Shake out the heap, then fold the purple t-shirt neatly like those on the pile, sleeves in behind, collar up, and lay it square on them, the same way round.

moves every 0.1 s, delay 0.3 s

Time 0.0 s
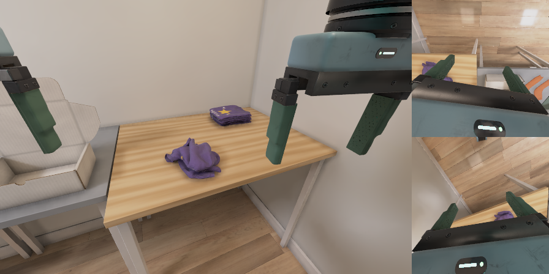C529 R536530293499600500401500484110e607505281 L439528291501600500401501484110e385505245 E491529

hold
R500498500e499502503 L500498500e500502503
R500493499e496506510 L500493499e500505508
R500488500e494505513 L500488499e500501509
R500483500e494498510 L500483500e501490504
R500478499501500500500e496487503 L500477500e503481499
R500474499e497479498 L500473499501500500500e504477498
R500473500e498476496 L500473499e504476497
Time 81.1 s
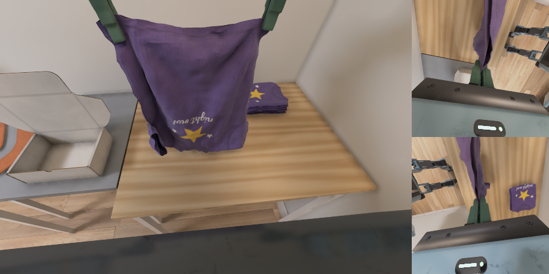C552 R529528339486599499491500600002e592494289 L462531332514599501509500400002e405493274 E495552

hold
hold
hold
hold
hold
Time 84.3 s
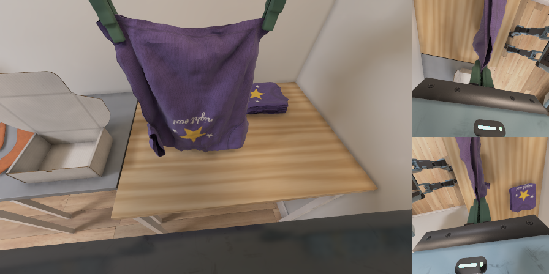C552 R529528339486599499491500600002e592494289 L462531332514599501509500400002e405493274 E495552

hold
hold
hold
hold
hold
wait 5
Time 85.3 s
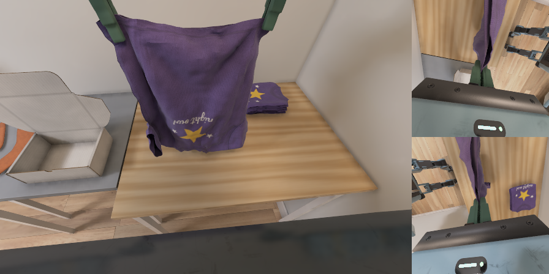C552 R529528339486599499491500600002e592494289 L462531332514599501509500400002e405493274 E495552

hold
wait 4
R498500501501499500500 L498500498500498500500
R496500502502498499500 L497501496500497500500
R495500502503497499500 L496500495500497500500
R494500502503496500500 L495500494500496500500e494496493
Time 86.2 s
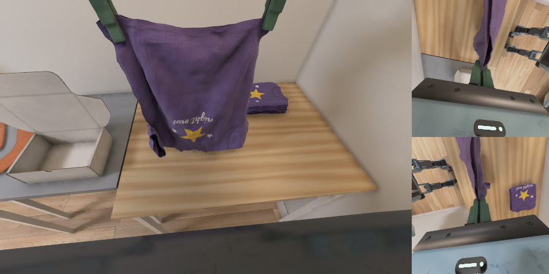C552 R529528339486599499491500600002e592494289 L462531332514599501509500400002e405493274 E495552

R493500502503496500500 L494500493500495499500e492496492
R492500503504496500500 L494501492500495499500
R491500503504495500500 L493501491500495499500
R490500503505494500500 L493500490500495500500e488503494
R489500503505494501500 L492500490500494500500e487505494
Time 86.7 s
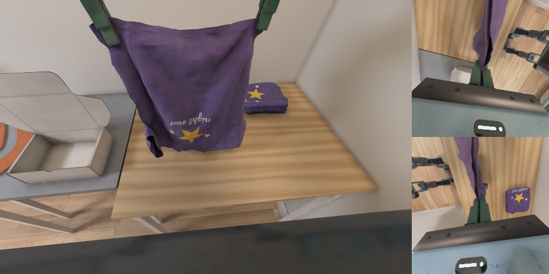C552 R526528340486599503485495599002e590493290 L460532330514599502516500401002e402492271 E495552

R489500503505494501500 L492501489500493499500e486506494
R488500504505493501500 L492501489500493499500e485508494
R486499504506492501500 L492500488500493499500e485509495
R486500505506492501500 L492501488500492499500e485508493
R486500505506493501500 L491500487500492499500e486507492
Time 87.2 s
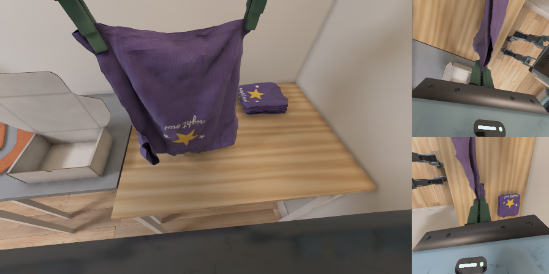C552 R521528342485598510474487596002e588493290 L456532324515599504526500404002e395494267 E495552

R485500504507493502500e496498500 L491500487500492499500e486509493
R484500503507492502500e496498500 L492501487500492499500
R483499504507491502500e496500501 L492501486500491499500
R483501504506491502500e495502503 L492501486500491499500e487506490
R483500504506492503500 L492500487501491499500e487510493
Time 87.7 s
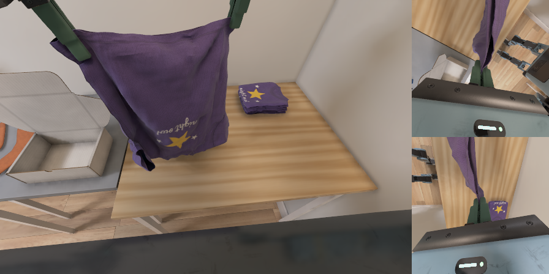C552 R513528344481597518462476589002e585493291 L451532317516598507540500408002e387498264 E495552

R482500505506492503500 L492500487501491499500e488508492
R481501504506491503500 L493501487500491499500
R481500503507491504500 L493501487500491499500e490506491
R481500503507491504500 L493501487501491499500e490510493
R481500504506492504500 L493501487501491500500
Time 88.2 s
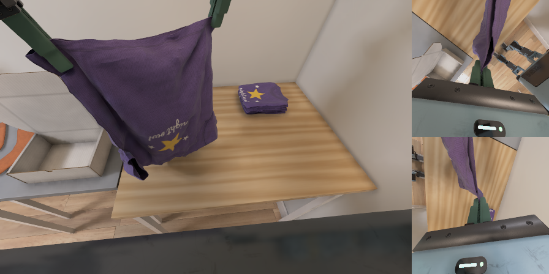C552 R504528346474593526449464578002e583494293 L447533310517598511555500416002e379502259 E495552

R480500504506492504500 L494500487500491499500
R480499503506491504500 L494500487500491499500
R480501502506491504500 L495501488501491499500
R480501502505492505500 L495501489501491499500e493506493
R480500502505492505500 L495501489500491499500e493508495
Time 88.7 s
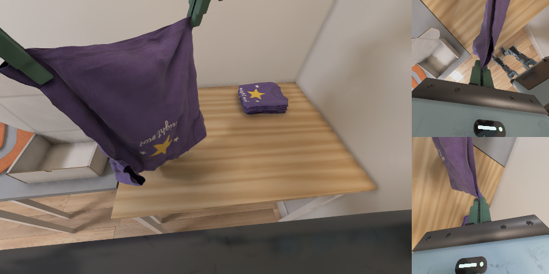C552 R493528348463587532441451564002e580496295 L443533303516598515568500427002e374505253 E495552

R481500502505492505500 L495501490500492500500e494506495
R481500502504492505500 L495500490501492500500
R481500501504493505500 L496500490501492499500
R482501501504493505500 L496500491501492499500
R482500501504493505500 L496500492501493500500e496504496
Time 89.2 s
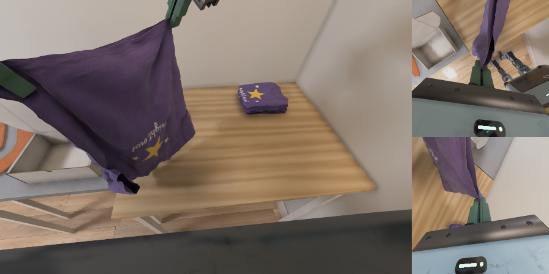C552 R483528349452581533436442550002e577499298 L440534297515597518579500438002e371508249 E495552

R483500501504494504500 L497500492501493500500e496506498
R484500501503494504500 L497501493500493500500e497505499
R485501500502494504500 L497501493500493500500e497503497
R486499500503495505500 L498500494501494499500e497501494
R487500500503495504500 L498500494501495499500
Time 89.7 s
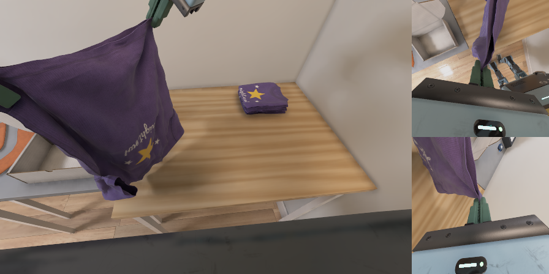C552 R473528350441574532436433537002e574504301 L438534292513597522587500450002e368510246 E495552

R487500499502495503500 L498500495500495500500
R488500500501496503500 L498501496500495500500
R490500500502497503500 L498501497500496500500
R493500500502497503500 L499500497501497500500
R494500499501497502500 L499499497501497500500
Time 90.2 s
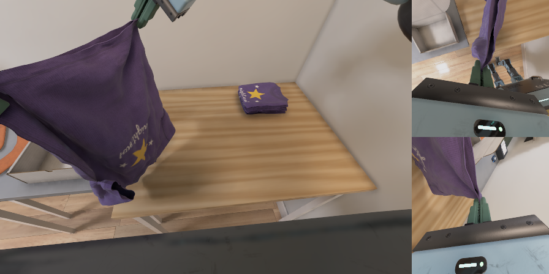C552 R464529350432568528438426526002e570508303 L437534289510596525592500461002e367511244 E495552

R496500500
hold
hold
hold
hold
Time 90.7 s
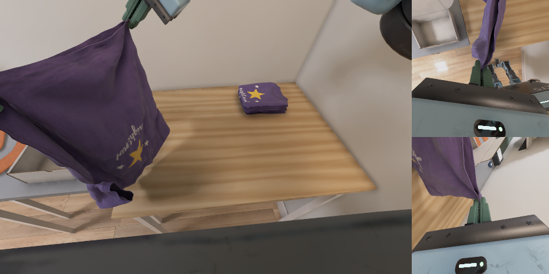C552 R460529350428564526439423522002e569510304 L436534287509596526594500467002e366511243 E495552

hold
hold
hold
hold
hold
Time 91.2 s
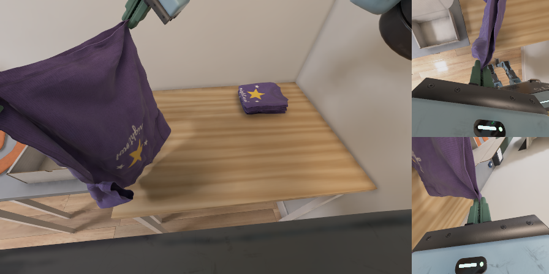C552 R460529350428564526439423522002e568510304 L436534287509596526594500466002e366511243 E495552

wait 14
R500501497 L501501497499500500500
R500501494 L501501494
R501501492500499501500 L501501492498499500500
R501501491 L501501490498499501500
R501501490 L502501489497500501500e501501503
R501500490e504493497 L502501490497500501500e501503506
R500501490 L501502490497499501500
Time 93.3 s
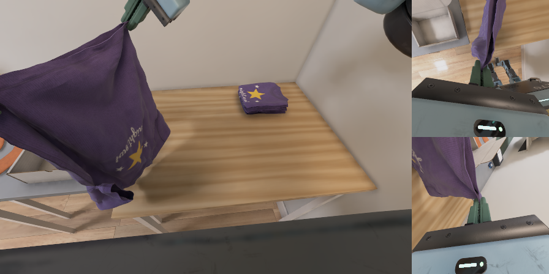C552 R460529348428564526440423521002e570510304 L436535285509597524594500467002e366511242 E495552

R500501490500499500500 L501502490497499501500
R500502492 L502502491497499501500
R500502495501499500500 L502502494497499501500
R501503496 L502503496497499501500
R501504497500499500500 L503505496497499501500
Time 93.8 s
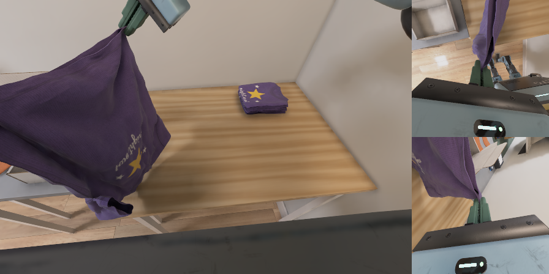C552 R460530342427564525440423521002e572508303 L437535279507598519595500467002e367511243 E495552

R503505498 L505507497497499501500
R504507498500499499500 L506508497
R506509498500498499500 L508509498498499500500
R507510498 L510510498498498500500
R508511499499499499500 L512512498498498501500
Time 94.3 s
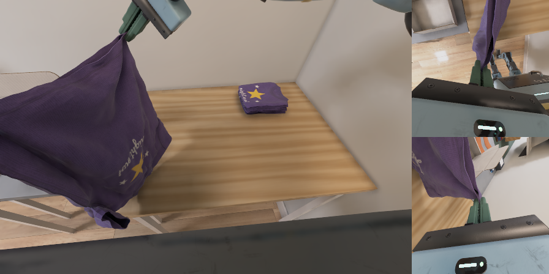C552 R461531340427564524439423520002e574508303 L439538277504599514595500469002e368510245 E495552

R509512500499498499500 L513513498498499501500
R509514500500498499500 L513513498497499500500
R510515499500498499500 L513514499497498500500
R511515499500498499500 L515515499498498500500e510494512
R512515500500498499500 L516516499498498500500e512493512
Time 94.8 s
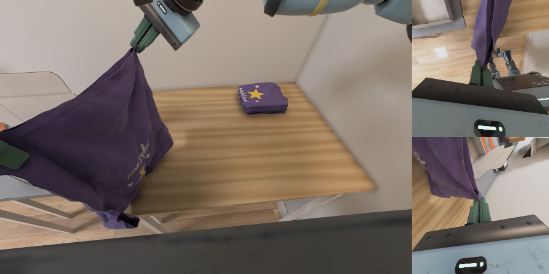C552 R465537339428565522437424519002e578511303 L444544275503599510596500471002e371509250 E495552

R512515500500498499500 L515516499498498501500
R512516500499498498500 L515516499498498501500
R511515500 L516515499
R511516500500499499500 L515515500499498500500
R512515500500498499500e509505499 L515515500498498500500
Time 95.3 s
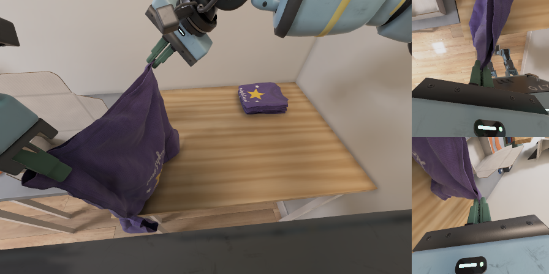C552 R471546339428567519435426517002e584516304 L452552275501600505597500474002e376506257 E495552

R512514501500498499500 L515514500498498500500
R511513501500499499500 L514514500
R510514500499499498500 L513513500499499500500
R508512500500498498500 L511511500499499500500
R508510501 L510510500499498500500
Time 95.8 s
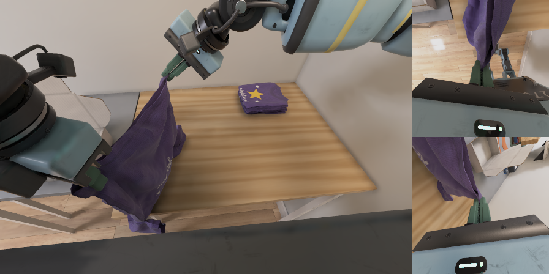C552 R477554340429569517433427515002e589520304 L461561274501600502597500477002e383505266 E495552

R507509501 L509510500
R506508501500499500500 L508508500499499500500
L504504500
R501501500
R500500499500500499500
